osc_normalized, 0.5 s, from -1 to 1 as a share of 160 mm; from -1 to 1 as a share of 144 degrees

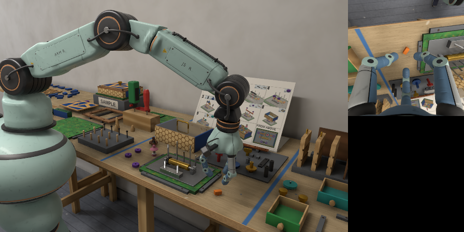R 218 -609 75, 8 11 -99, 57 81 14, 40, tips 0 -28 146, 24 14 147, -24 14 147. Base. Camera -412 -916 466, 76 57 -30, 61 -80 1

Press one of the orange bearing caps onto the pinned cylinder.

[-0.001, -0.001, -0.198, 0.000, 0.000, -0.016, 0.65, 0.000, 0.048, -0.018, -0.065, -0.040, -0.023, 0.061, -0.036, -0.021, 0.000, 0.000, 0.000]
